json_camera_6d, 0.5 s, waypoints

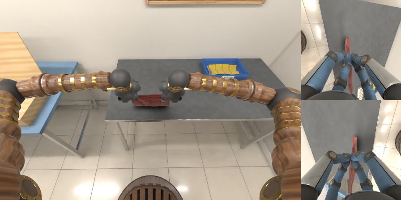R 109 -27 782, 0 19 98, -70 70 -13, 2, tips 0 -11 176, 11 1 176, 1 11 177, -11 -2 177. L -114 -27 782, 0 19 98, -71 -69 14, 0, tips 0 10 182, 11 1 176, 1 -8 183, -11 2 176. Base. Head 0 52. Camera 1641, 0 -61 -79
{"right": {"position": [0.109, -0.027, 0.782], "rotation": [0.709, 0.691, -0.139, -0.705, 0.697, -0.133], "gripper": 0.002, "thumb": [0.000, -0.011, 0.176], "index": [0.011, 0.001, 0.176], "middle": [0.001, 0.011, 0.177], "ring": [-0.011, -0.002, 0.177]}, "left": {"position": [-0.114, -0.027, 0.782], "rotation": [-0.705, 0.696, -0.134, -0.709, -0.692, 0.137], "gripper": 0.000, "thumb": [0.000, 0.010, 0.182], "index": [0.011, 0.001, 0.176], "middle": [0.001, -0.008, 0.183], "ring": [-0.011, 0.002, 0.176]}, "base": [0.000, 0.000, 0.000], "head": [0.002, 0.909]}

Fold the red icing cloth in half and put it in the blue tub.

{"right": {"position": [0.109, -0.099, 0.730], "rotation": [0.706, 0.648, -0.284, -0.708, 0.649, -0.278], "gripper": 0.000, "thumb": [0.000, 0.004, 0.167], "index": [-0.012, 0.000, 0.160], "middle": [0.000, -0.014, 0.160], "ring": [0.013, 0.000, 0.160]}, "left": {"position": [-0.114, -0.098, 0.730], "rotation": [-0.706, 0.650, -0.283, -0.709, -0.645, 0.287], "gripper": 0.000, "thumb": [0.000, -0.017, 0.164], "index": [-0.012, 0.000, 0.161], "middle": [0.000, 0.032, 0.157], "ring": [0.012, 0.000, 0.160]}, "base": [0.001, 0.000, 0.000], "head": [0.003, 0.909]}
